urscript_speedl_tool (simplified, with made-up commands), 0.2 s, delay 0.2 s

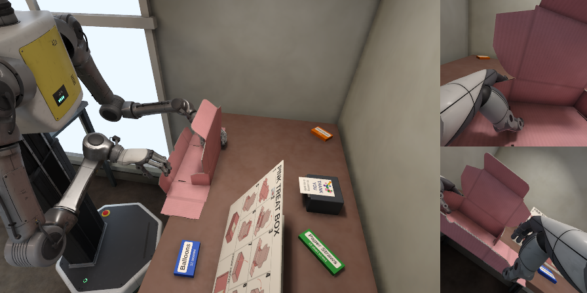R -237 677 650, 49 87 -5, 87 -49 -10, 69, tips 12 8 134, 25 94 135, 7 93 135, -11 94 131. L -47 744 883, 14 63 -77, -98 18 -3, 69, tips 13 -15 134, 25 -101 135, 7 -99 135, -12 -95 131. Base. Camera 1551, -1 65 76, 100 1 0

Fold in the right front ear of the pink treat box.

right: speedl(in_tool([-0.004, 0.095, 0.003, -0.01, 0.04, -0.08]), a=5)
right: rq_move(85)
right: set_thumb([0.000, 0.000, 0.000])
right: set_index([0.000, 0.000, 0.000])
right: set_middle([0.000, 0.000, 0.000])
right: set_ring([0.000, 0.000, 0.000])
left: speedl(in_tool([0.000, 0.000, 0.000, 0.00, 0.00, 0.00]), a=5)
left: rq_move(58)
left: set_thumb([0.000, 0.000, 0.000])
left: set_index([0.000, 0.000, 0.000])
left: set_middle([0.000, 0.000, 0.000])
left: set_ring([0.000, 0.000, 0.000])
set_base([0.000, 0.000, 0.00])
